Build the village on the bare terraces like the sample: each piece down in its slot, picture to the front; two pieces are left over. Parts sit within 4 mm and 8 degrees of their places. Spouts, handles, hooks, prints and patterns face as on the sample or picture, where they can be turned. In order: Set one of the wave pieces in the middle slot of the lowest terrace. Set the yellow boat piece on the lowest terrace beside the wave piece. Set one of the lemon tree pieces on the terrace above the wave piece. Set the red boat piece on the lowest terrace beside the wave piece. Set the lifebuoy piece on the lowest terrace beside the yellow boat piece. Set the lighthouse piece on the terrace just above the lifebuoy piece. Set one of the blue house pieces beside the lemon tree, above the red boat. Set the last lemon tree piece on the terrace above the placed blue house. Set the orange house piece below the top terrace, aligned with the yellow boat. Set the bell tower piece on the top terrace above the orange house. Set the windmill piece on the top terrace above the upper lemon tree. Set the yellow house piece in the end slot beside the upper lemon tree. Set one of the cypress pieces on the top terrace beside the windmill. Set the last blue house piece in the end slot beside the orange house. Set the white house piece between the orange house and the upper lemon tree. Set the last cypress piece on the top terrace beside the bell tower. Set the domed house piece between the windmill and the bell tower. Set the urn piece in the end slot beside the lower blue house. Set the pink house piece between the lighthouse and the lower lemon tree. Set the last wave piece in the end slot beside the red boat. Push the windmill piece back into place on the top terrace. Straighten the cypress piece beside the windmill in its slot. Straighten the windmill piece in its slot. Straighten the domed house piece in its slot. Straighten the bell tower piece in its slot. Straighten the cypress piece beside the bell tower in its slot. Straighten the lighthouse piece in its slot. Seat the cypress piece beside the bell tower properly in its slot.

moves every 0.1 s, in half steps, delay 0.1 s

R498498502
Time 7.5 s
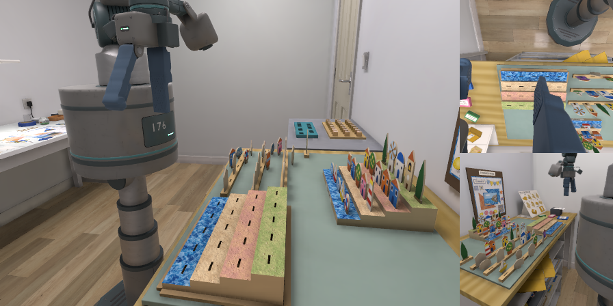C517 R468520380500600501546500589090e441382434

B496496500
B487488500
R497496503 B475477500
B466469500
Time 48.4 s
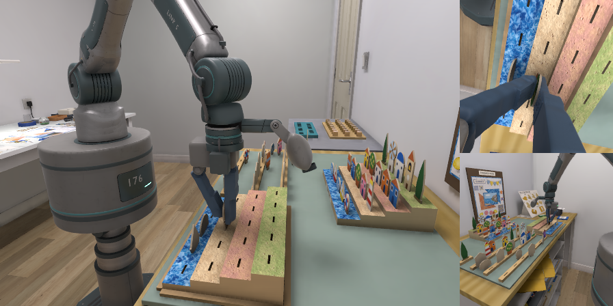C517 R497571372499600501598501480002e449442422

R500498502500500500508
hold
hold
R498494502
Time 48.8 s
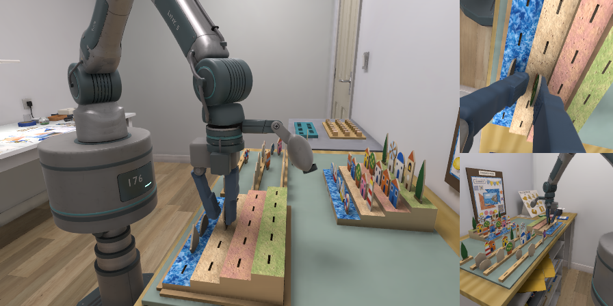C517 R497571372499600501598501480014e449442422

R502480502
R506462501
R506430501
R502410508
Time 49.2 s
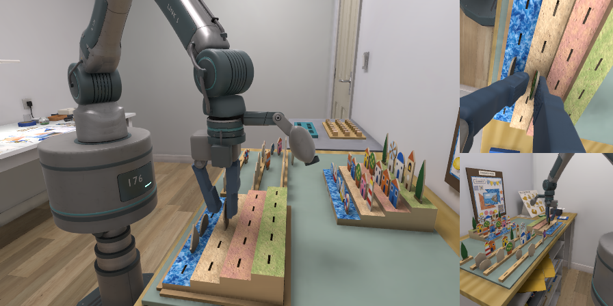C517 R498566371499600501598501480014e448441423

R500418537
R497448572500498500500
R498478598500494500500
R496494607500494500500
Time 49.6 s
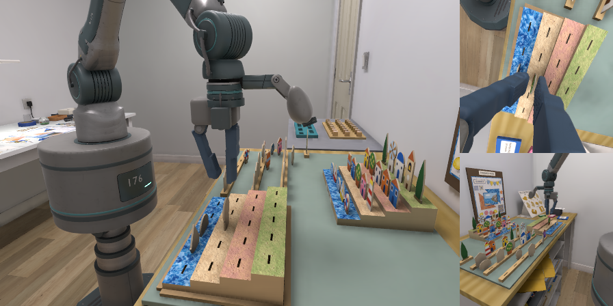C517 R498553380500600500598500481014e443432431

R495504610500494502500
R495506610500494502500
R497508609502492500500
R497508609502492500500
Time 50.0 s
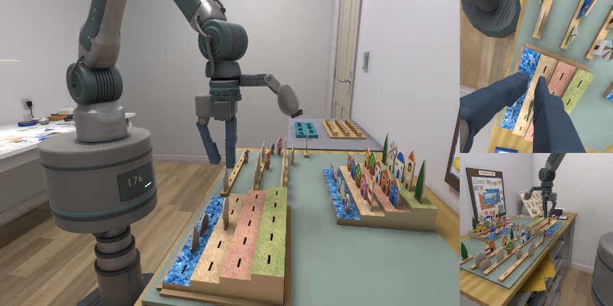C517 R497554402499600499599501485014e441425442

R494508608502492500500
R494510608502492500500
R496512605502494500500
R497516603502494500500
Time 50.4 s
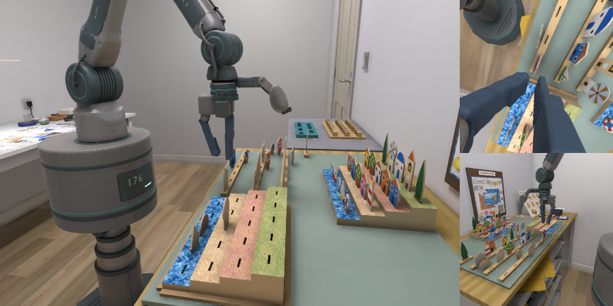C517 R496556424499600500600501491014e440421452

R496522587
R496526568502496500500
R496528540
R497526517
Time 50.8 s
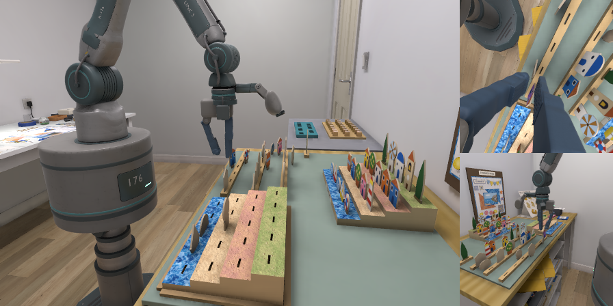C517 R495561440499600500600501494014e442421459

R498514502
R498504500
hold
hold
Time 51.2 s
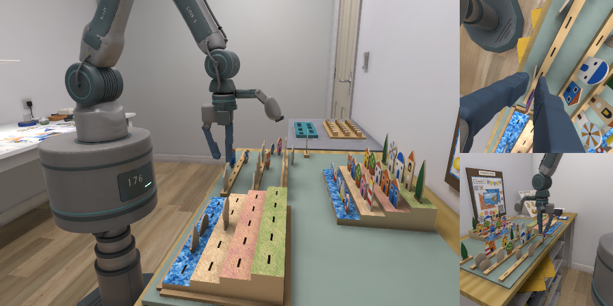C517 R495564441499600500600501494014e444422459

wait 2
R498498498
hold
R498498498
hold
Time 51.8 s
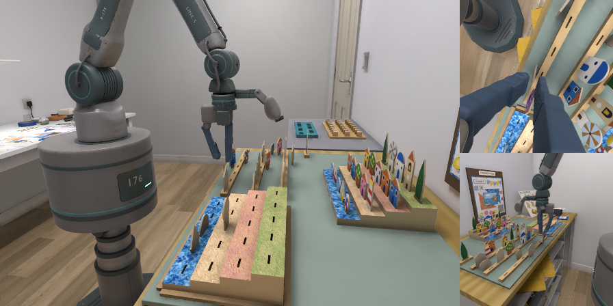C517 R495564441499600501600501494014e444422459

hold
R497504497
R497512495498502500500
R497530497
R498544500500500500500
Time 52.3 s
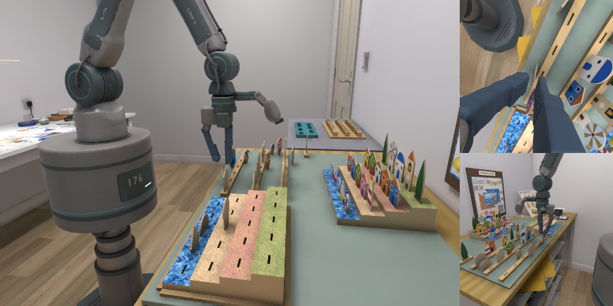C517 R495566440499600500600501493014e445423459

R496552501
R494546499
R492530502
R494516501
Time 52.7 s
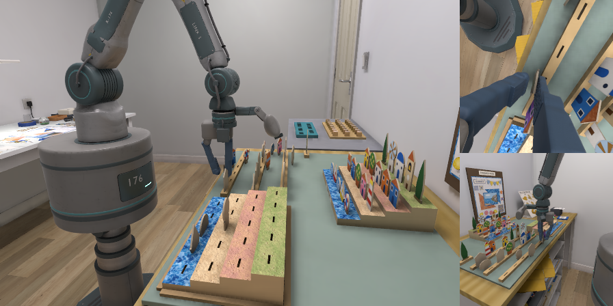C517 R495576440499600500600501494014e452428456

hold
hold
hold
R498498500500500500486
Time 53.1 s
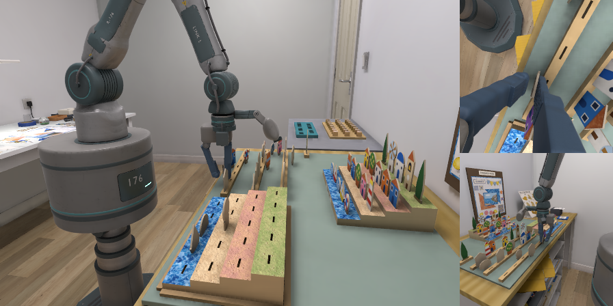C517 R494578440499600500600501494014e454429455

hold
hold
hold
hold
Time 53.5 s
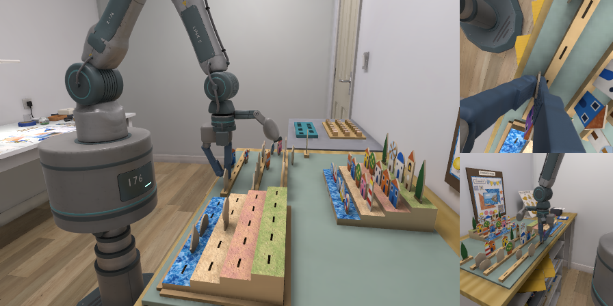C517 R494578440499600500600501494002e454429455

hold
R498492500
R498482500
R498472500
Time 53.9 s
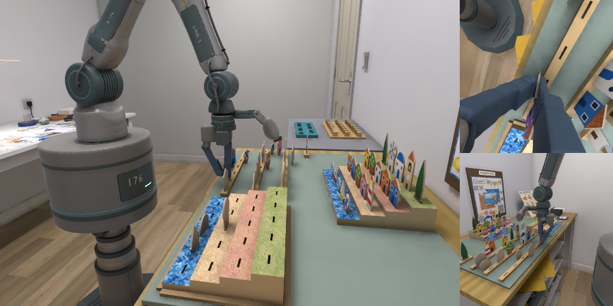C517 R494577440499600500600501494002e453429455

R498464500
R498468500
R498482500
hold
